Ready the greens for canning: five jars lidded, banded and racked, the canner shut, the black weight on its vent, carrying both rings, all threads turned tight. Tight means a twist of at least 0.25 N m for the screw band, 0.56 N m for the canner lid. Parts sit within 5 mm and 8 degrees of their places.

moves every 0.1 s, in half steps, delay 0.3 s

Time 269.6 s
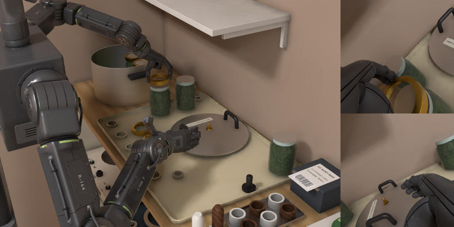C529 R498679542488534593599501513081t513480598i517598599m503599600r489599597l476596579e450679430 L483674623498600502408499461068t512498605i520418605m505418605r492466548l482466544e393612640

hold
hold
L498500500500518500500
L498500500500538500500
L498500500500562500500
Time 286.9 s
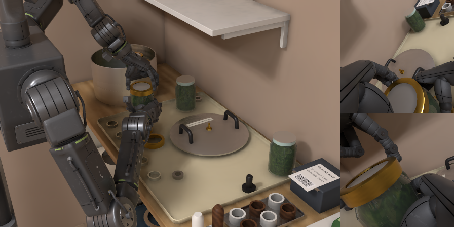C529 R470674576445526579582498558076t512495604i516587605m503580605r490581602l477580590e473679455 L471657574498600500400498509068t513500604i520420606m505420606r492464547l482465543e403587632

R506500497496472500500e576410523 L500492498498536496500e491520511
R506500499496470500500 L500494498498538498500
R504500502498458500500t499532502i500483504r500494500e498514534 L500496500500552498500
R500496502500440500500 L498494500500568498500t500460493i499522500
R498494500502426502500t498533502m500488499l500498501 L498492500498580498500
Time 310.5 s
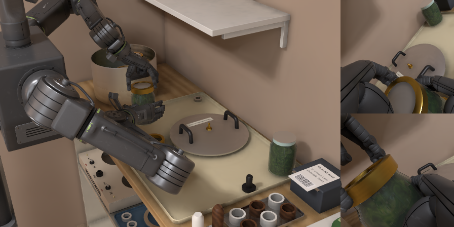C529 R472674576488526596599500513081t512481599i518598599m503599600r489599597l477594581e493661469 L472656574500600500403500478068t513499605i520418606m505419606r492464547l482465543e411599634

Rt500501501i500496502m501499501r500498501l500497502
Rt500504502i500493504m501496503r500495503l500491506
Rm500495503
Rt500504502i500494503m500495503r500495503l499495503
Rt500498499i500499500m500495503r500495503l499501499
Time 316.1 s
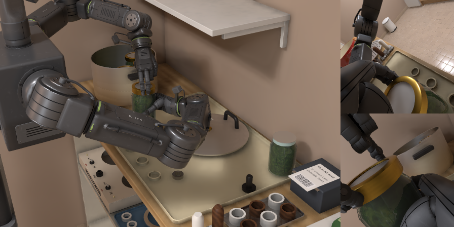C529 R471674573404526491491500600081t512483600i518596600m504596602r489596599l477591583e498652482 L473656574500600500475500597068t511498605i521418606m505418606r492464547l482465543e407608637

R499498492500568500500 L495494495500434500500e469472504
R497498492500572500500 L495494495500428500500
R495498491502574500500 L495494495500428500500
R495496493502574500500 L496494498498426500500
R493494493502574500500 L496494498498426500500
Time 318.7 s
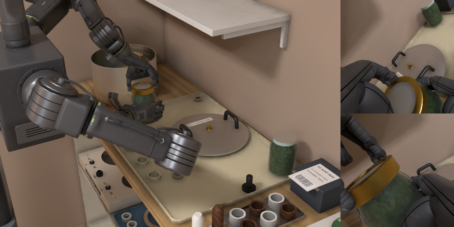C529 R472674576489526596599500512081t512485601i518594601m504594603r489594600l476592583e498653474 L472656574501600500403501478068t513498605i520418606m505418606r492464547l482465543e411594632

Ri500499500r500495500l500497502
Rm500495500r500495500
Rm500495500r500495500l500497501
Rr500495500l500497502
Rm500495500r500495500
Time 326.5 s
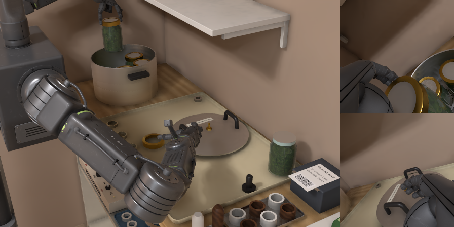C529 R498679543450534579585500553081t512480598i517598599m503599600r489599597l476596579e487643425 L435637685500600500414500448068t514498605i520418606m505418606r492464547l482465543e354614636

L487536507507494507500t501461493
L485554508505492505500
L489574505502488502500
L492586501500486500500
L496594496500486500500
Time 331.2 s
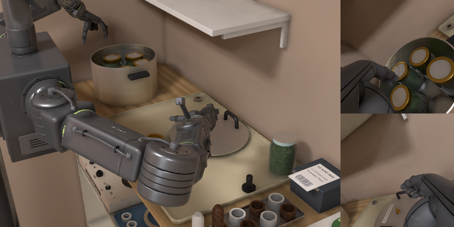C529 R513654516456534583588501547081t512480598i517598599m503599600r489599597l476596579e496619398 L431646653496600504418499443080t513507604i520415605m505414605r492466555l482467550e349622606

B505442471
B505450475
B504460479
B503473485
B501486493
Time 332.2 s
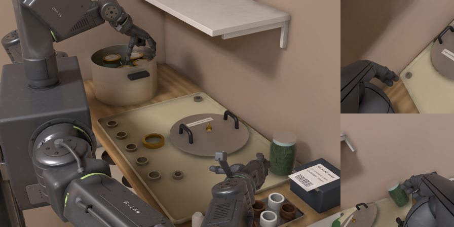C529 R532654466467534588594500535081t512480598i517598599m503599600r489599597l476596579e501618352 L469646613497600504411499455080t513507604i520415605m505414605r492466555l482467550e382622577

hold
hold
hold
L502524480500496500500i500499500m500499500
L509550455498494498500t500503499i500497499m500497500
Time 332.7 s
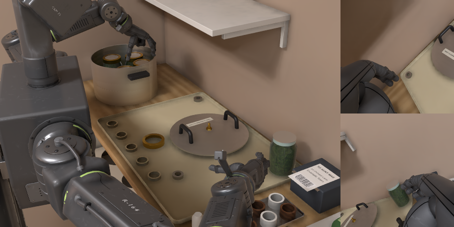C529 R532654466467534588594500534081t512480598i517598599m503599600r489599597l476596579e500618352 L469646613497600504411499455080t513507604i520415605m505414605r492466555l482467550e382622577

L514578429498490498500
L518594416498488498500
L519604410498486498500t500501500e489506493
L521608408496486496500
L521608406496486496500
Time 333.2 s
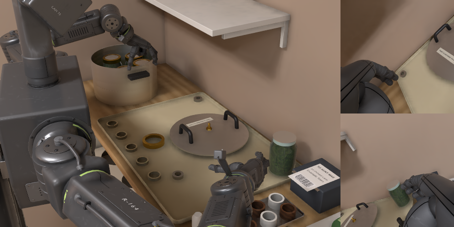C529 R532654466467534588594500534081t512480598i517598599m503599600r489599597l476596579e500618352 L471656604497600504413499451081t513510603i520412604m505412605r492466555l482467550e379622575

L521608406496488496500
L521606406496486498500
L519604408496486498500
L518594418496488498500
L514580429496490496500
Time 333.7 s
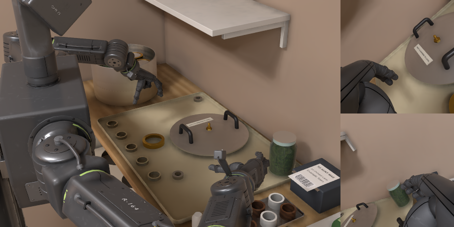C529 R532654466468534588594500534081t512480598i517598599m503599600r489599597l476596579e501618352 L476679586499600502418500442081t513510603i520412604m505412605r492466555l482467550e382622577

L510552453
L503526474
hold
hold
L498500498
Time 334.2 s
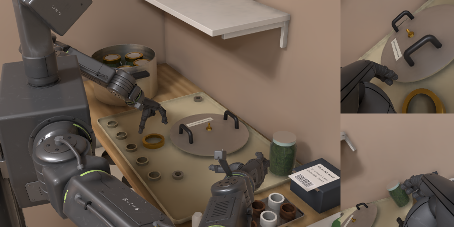C529 R532654466467534588594500534081t512480598i517598599m503599600r489599597l476596579e500618352 L479694573500600500422500437081t513510603i520412604m505412605r492466555l482467550e394622583

hold
hold
hold
hold
L498498500
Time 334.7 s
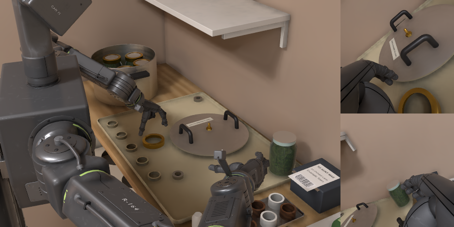C529 R532654466467534588594500534081t512480598i517598599m503599600r489599597l476596579e500618352 L479694573500600500422500437081t513510603i520412604m505412605r492466555l482467550e394622583

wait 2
L500514500e519492508
L500530500502500502500e529492511
L500546498e538492517
L498550498e539500513
L498546498500500500500e535500512
L498538498
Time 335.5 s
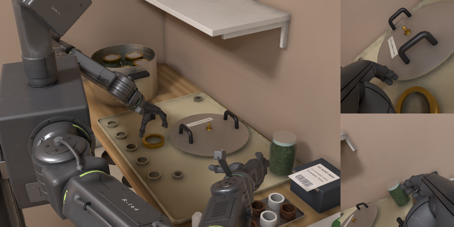C529 R532654466467534588594500534081t512480598i517598599m503599600r489599597l476596579e500618352 L479698573500600500422500437081t513510603i520412604m505412605r492466555l482467550e397621585

L498524498
hold
hold
hold
hold
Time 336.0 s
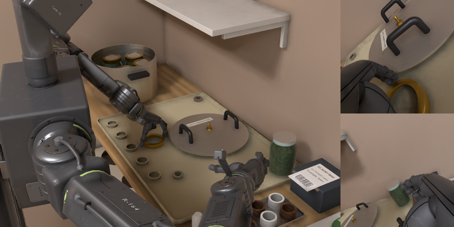C529 R532654466467534588594500534081t512480598i517598599m503599600r489599597l476596579e500618352 L479705573500600500422500437081t513510603i520412604m505412605r492466555l482467550e402621586

Lt500495501i500508501m500504500
hold
Li500507501m500504500
Lt500494500i500505500m500505500
Li500505500
Lt499500500i500499500m500505500
Lt500501500i500499500m500505500
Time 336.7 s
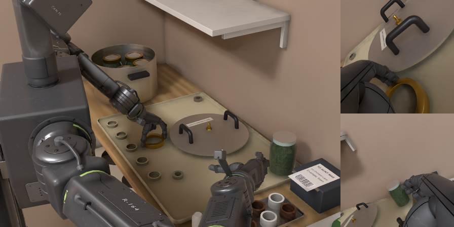C529 R532654466467534588594500534081t512480598i517598599m503599600r489599597l476596579e500618352 L479705573500600500422500437075t513505604i520419605m505416605r492466555l482467550e403621586

Lm500505500
Lt501488502i500505501m500502500
Lt501472501i499513501m500508500r500500498l500500499
Lt502459497i499519500m500516498l500500498
Lt502459495i499521500m500520498r500500497l501500498
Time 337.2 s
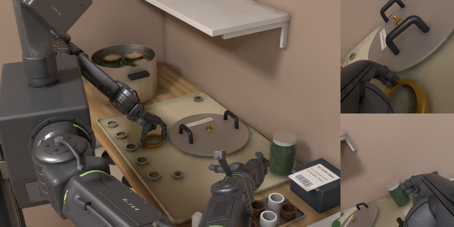C529 R532654466467534588594500534081t512480598i517598599m503599600r489599597l476596579e500618352 L479705573500600500422500437073t513506604i520419605m505421605r492466555l482467550e403621586

L500488498m500520497l501499498
L502470496t501461495i498522500r500500498l501499498
L511446491r500500498
L522424482r500500498l500500498
L544408465500504500500
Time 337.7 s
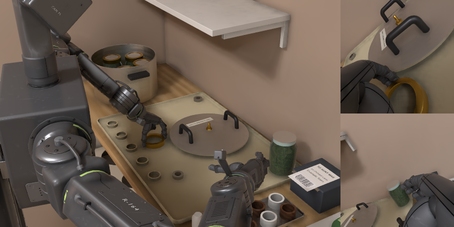C529 R532654466467534588594500534081t512480598i517598599m503599600r489599597l476596579e500618352 L479704573500600500422500437068t513500605i521420606m505420605r492466553l483466547e402621586

L571402448500506500500r500500498l500500498
L593410428500510500500
L609422414500510500500
L618436403500512500500m500521497r500499498l500499499
L621448396500514500500
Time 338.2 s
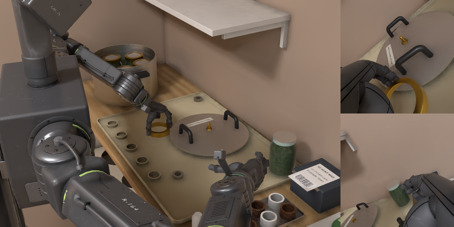C529 R532654466468534588594500534081t512480598i517598599m503599600r489599597l476596579e500618352 L487689567500600500421500438068t512500605i520420606m505420605r492466550l482466545e408620587

L620460389500516500500e679482481
L621470383500516498500e682458461
L621478381500514498500e685434437
L621482383500512498500t503462495r499499499l500500499e675416418
L622484388e661428402
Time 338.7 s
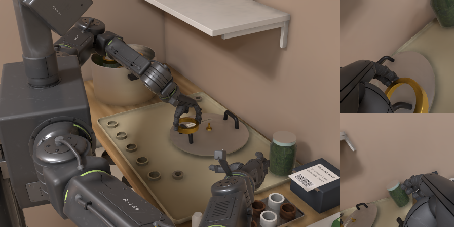C529 R532654466467534588594500534081t512480598i517598599m503599600r489599597l476596579e500618352 L511677547499600500416499446068t512500605i520421606m505420605r492465548l482465543e442616586

L624486392500502498500e646438386
L629488397500492498500e633460377
L634488403500482498500e626466358
L636486420498468498500e608482358
L632484441498458498500e592492356
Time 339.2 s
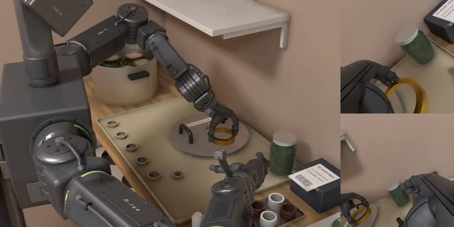C529 R532654466467534588594500534081t512480598i517598599m503599600r489599597l476596579e500618352 L536674524499600501413499451068t513500605i520421606m505420605r491464547l482465542e475603567

L622484472500448498500e572506366
L609484501500444496500e556522384
L590488537500444496500e541536412
L570494573500448496500e527542443
L549502598500458498500
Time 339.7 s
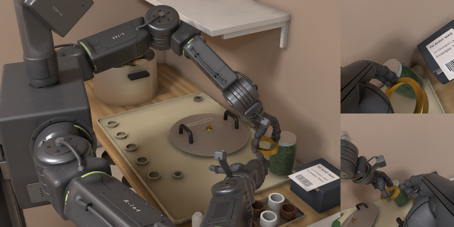C529 R532654465467534588594500534081t512480598i517598599m503599600r489599597l476596579e500618352 L563672511498600501428499430068t513500605i520421606m505420605r491464547l482465542e493601539

L530506606500470498500
L513508590500482498500
L503506559
hold
hold
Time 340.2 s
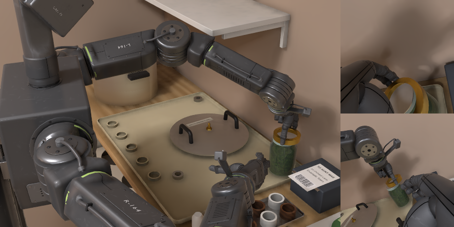C529 R532654465467534588594500534081t512480598i517598599m503599600r489599597l476596579e500618352 L576671525499600500452500412068t513500605i520421606m505420605r491464547l482465542e496608533

hold
hold
Lt501462495
hold
L494498503
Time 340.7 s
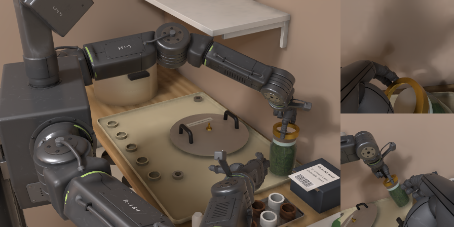C529 R532654465467534588594500534081t512480598i517598599m503599600r489599597l476596579e500618352 L577672530500600500455500411068t513500605i520421606m505420605r491464547l482465542e496608534

L493498505
hold
hold
hold
hold
L496512498498500498500
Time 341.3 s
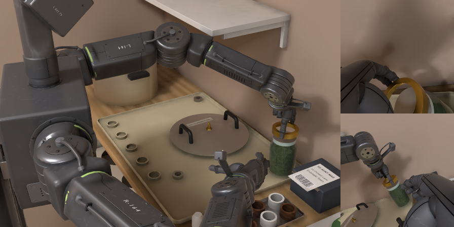C529 R532654465467534588594500534081t512480598i517598599m503599600r489599597l476596579e500618352 L576672530500600500455500411068t512501605i520421606m505420605r491464547l482465542e496608535

L495526495497500494500
L495534495
L494530499
L496520500
L496510502
hold
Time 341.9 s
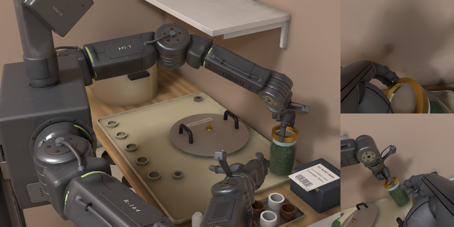C529 R532654465467534588594500534081t512480598i517598599m503599600r489599597l476596579e500618352 L576676530502600499455500411068t512501605i520421606m505420605r491464547l482465542e495610536

hold
L496500502498520500500
L496500502498544500500e485488539
L496500502498572500500
L496502502498590500500e468484569
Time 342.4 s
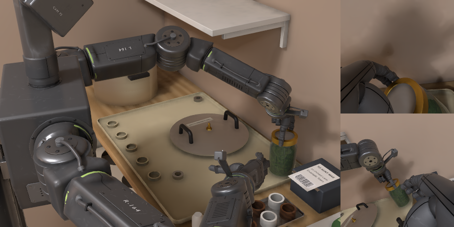C529 R532654465467534588594500534081t512480598i517598599m503599600r489599597l476596579e500618352 L576678530503600499454501411068t512501605i520421606m505420605r491464547l482465542e495611536

L498502502498600500500
L496502504498606500500
L498502504498608500500
L498502504498610500500e470524551
L498502504498610500500
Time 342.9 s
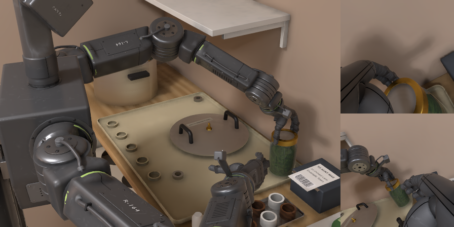C529 R532654465467534588594500535081t512480598i517598599m503599600r489599597l476596579e500618352 L576678530502600498416500446068t512501605i520421606m505420605r491464547l482465542e489608550

L498500504498608498500
L500500504498608498500
L500502504498608500500
L500502504498606500500
L498502500498598500500
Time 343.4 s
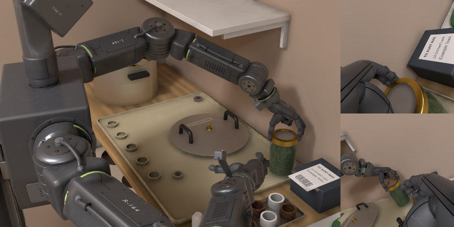C529 R532654466467534588594500534081t512480598i517598599m503599600r489599597l476596579e500618352 L576678530499600497402500519068t513501605i520421606m505420605r491464547l482465542e484616558

L496502498498576500500
L493500495498550500500
L493494495498526502500
L493488495
L492476497
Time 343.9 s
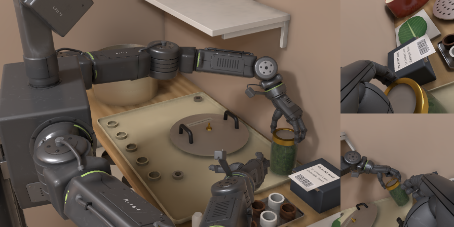C529 R532654466467534588594500534081t512480598i517598599m503599600r489599597l476596579e500618352 L577678531498600498434500575068t512501605i520421606m505421605r491464547l482465542e491626546

L492466499
L492466499
hold
L494486499500500498500
L494488499
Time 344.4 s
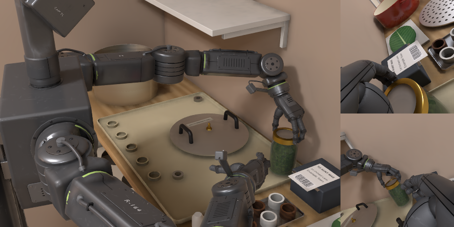C529 R532654466467534588594500534081t512480598i517598599m503599600r489599597l476596579e500618352 L577675530497600497440500580068t512501605i520421606m505421605r491464547l482465542e492624545

hold
L494490499
hold
L494492499
hold
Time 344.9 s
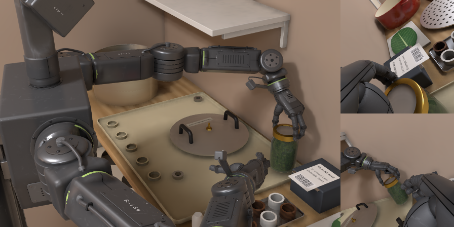C529 R532654466467534588594500534081t512480598i517598599m503599600r489599597l476596579e500618352 L577674530498600497440501580068t512501605i520421606m505421605r491464547l482465542e492624545

Lt503462495i497521499m501520498
hold
hold
hold
L470488502500494500500
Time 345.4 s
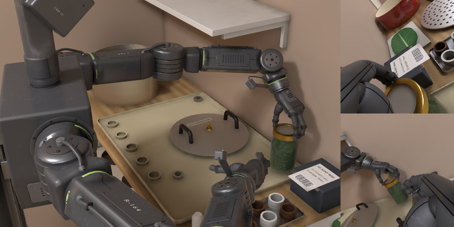C529 R532654466467534588594500534081t512480598i517598599m503599600r489599597l476596579e500618352 L577673530498600497440501580068t512501605i520421606m505421605r491464547l482465542e492624545

L441484503502488500500e438482599
L405484507502478500500e403472638
L375490503500470500500e385464637
L355496497500464500500e378462625
L349496484498460500500e379456600
